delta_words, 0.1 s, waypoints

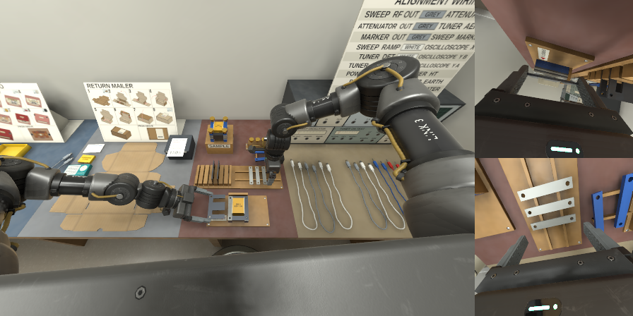R 138 610 369, 0 100 0, 0 0 100, 110. L -113 611 208, 82 57 0, -2 3 100, 95. Base. Head -4 54. Camera 670, 0 81 59, 100 0 0

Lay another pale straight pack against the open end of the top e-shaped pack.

R near 1 ccw 1 L right 4 down 6 near 2 tipaway 2 cw 1 close 11 E498499
